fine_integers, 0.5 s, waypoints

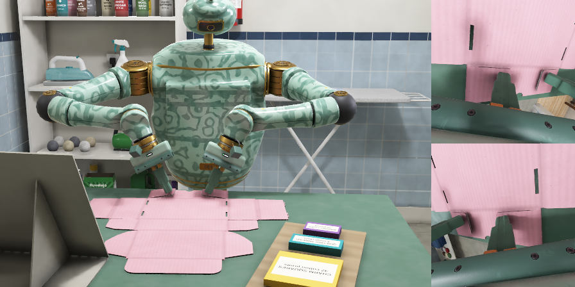R 465 -104 26, 14 44 -89, 6 -90 -43, 0. L 464 13 24, 13 -41 -90, -6 -91 41, 0. Base. Camera 1890 57 500, -97 -2 -24, -2 100 0
46462,-10388,2638,-26844,-423,-2020,0,46444,1317,2448,27101,-457,1930,0,0,0,0

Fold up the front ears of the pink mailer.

46960,-14080,7984,-28886,-245,-2019,0,47240,5012,7778,29200,-312,2087,0,-8,-3,-1
